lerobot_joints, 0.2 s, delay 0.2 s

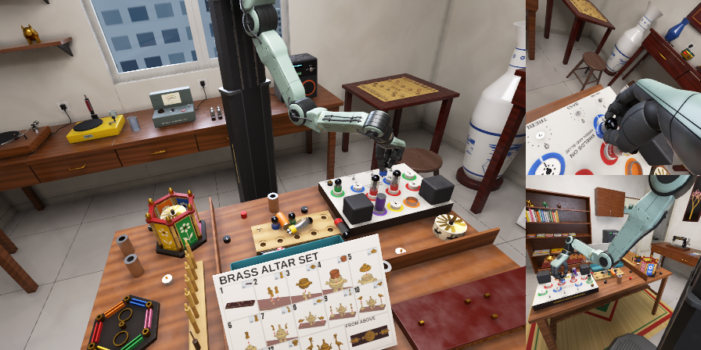R joints -5 29 74 38 -98 -79, 623 186 156, 0 0 -100, -2 100 0, 17, tips 19 38 148, 33 74 151, 8 72 150, -13 52 67. Torso joints 718. Base. Camera 1174 -711 818, -71 42 -56, 56 82 -10
{"j1.pos": -5.3, "j2.pos": 28.7, "j3.pos": 74.4, "j4.pos": 37.7, "j5.pos": -98.1, "j6.pos": -78.7, "grip.pos": 14, "thumb_x.pos": 18.9, "thumb_y.pos": 37.8, "thumb_z.pos": 148.4, "index_x.pos": 32.6, "index_y.pos": 74.4, "index_z.pos": 150.5, "middle_x.pos": 8.4, "middle_y.pos": 72.5, "middle_z.pos": 149.6, "ring_x.pos": -13.4, "ring_y.pos": 51.7, "ring_z.pos": 67.1, "t1.pos": 717.9, "forward.pos": 0.0, "left.pos": 0.0, "turn_left.pos": 0.0}

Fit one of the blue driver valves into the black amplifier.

{"j1.pos": -9.6, "j2.pos": 32.5, "j3.pos": 65.1, "j4.pos": 37.8, "j5.pos": -93.8, "j6.pos": -82.7, "grip.pos": 1, "thumb_x.pos": 25.5, "thumb_y.pos": 74.5, "thumb_z.pos": 132.5, "index_x.pos": 26.6, "index_y.pos": 50.4, "index_z.pos": 140.5, "middle_x.pos": 7.4, "middle_y.pos": 57.5, "middle_z.pos": 142.6, "ring_x.pos": -13.4, "ring_y.pos": 52.0, "ring_z.pos": 67.9, "t1.pos": 717.9, "forward.pos": 0.2, "left.pos": 0.0, "turn_left.pos": 0.0}
